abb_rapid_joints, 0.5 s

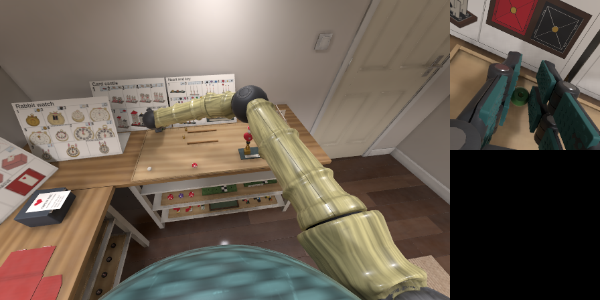R joints 96 -5 62 66 55 49 85, 971 279 58, 73 14 -67, 18 -98 -1, 19. Torso joints 575. Base. Head -7 45. Camera 131 -10 651, 70 -9 -71, -12 -99 0
MoveAbsJ [96.3,-4.8,62.4,65.8,55.3,49.1,84.9], vmax, fine, tool0;
g_MoveTo 19.3;
Set_torso [575.3];
Set_base [0.0,0.0,0.0];
Set_head [-7.0,45.0];

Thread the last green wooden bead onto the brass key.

MoveAbsJ [104.4,4.5,63.7,82.5,55.2,54.9,90.0], vmax, fine, tool0;
g_MoveTo 13.6;
